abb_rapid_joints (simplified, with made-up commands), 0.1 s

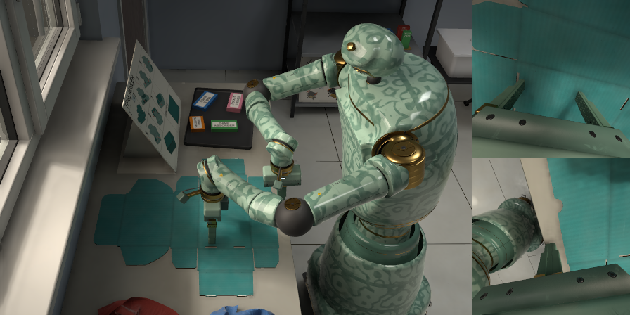R joints 86 10 -91 113 110 -113 54, 366 19 736, -8 0 -100, 99 -7 -8, 0. L joints 96 25 -91 82 111 -99 84, 590 121 740, 0 0 -100, -6 -100 0, 100. Torso joints 173. Base. Camera 688 1274 1941, -11 -77 -63, -99 11 4
T_ROB_R: MoveAbsJ [85.8,10.4,-91.0,112.9,110.4,-113.1,53.6], v10, fine, tool0;
T_ROB_R: g_MoveTo 0.0;
T_ROB_L: MoveAbsJ [95.6,25.0,-91.5,82.1,110.7,-98.7,84.5], v10, fine, tool0;
T_ROB_L: g_MoveTo 100.0;
Set_torso [173.2];
Set_base [0.0,0.0,0.0];

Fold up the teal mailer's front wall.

T_ROB_R: MoveAbsJ [84.8,10.6,-91.3,112.5,109.0,-112.7,52.9], v50, fine, tool0;
T_ROB_L: MoveAbsJ [94.1,24.6,-91.5,81.1,108.9,-97.3,83.5], v80, fine, tool0;
Set_base [0.0,0.2,0.0];
